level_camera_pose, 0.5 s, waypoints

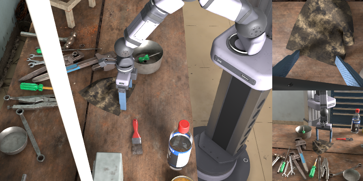R -45 1090 866, 0 100 0, 18 0 98, 110. Camera 1104, 0 77 63, 100 0 0
R489772467500600500518500598110

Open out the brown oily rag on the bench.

R513773475501600500510500600110
